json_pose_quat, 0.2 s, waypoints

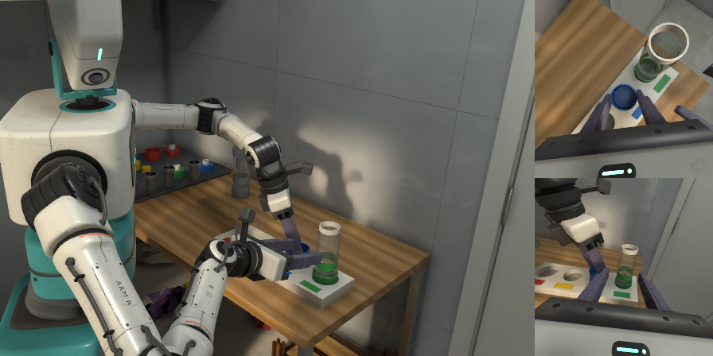R 488 -64 979, 79 53 -31, 56 -83 0, 68. L 512 52 921, 34 -6 -94, -17 -98 0, 58. Camera 187 -981 1547, 21 90 -38, 98 -22 4
{"right": {"position": [0.488, -0.064, 0.979], "rotation": [0.171, -0.773, -0.237, -0.563], "gripper": 0.068}, "left": {"position": [0.512, 0.052, 0.921], "rotation": [0.015, 0.981, -0.086, 0.173], "gripper": 0.058}}

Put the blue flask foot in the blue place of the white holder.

{"right": {"position": [0.488, -0.064, 0.980]}, "left": {"position": [0.512, 0.052, 0.912], "rotation": [0.016, 0.981, -0.085, 0.173], "gripper": 0.047}}
